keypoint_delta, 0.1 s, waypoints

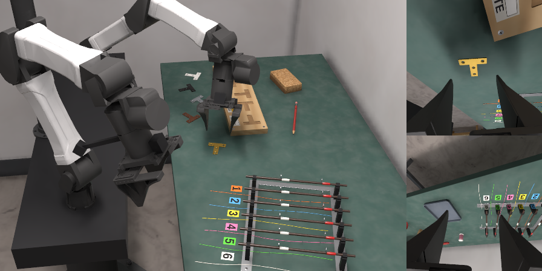R -114 717 781, 40 91 -14, 32 0 95, 75. L 46 863 1193, -10 92 -39, 99 4 -15, 64. Camera 918, 0 60 80, 100 0 0

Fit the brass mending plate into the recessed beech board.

L500506500498500501498500502
